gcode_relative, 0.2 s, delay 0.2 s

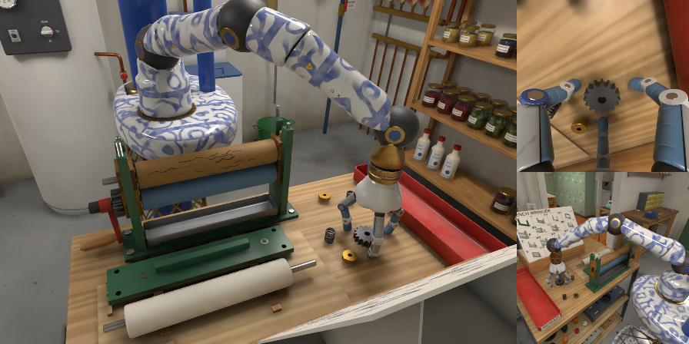R 584 310 14, 0 0 -100, 87 49 0, 82, tips 0 -44 146, 43 27 146, -44 26 146. Base. Camera 987 -124 519, -77 34 -54, 39 92 2

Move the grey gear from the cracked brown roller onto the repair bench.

G91 G1 X0.0 Y0.0 Z18.6 A0.2 B-0.2 C0.5 S55.5
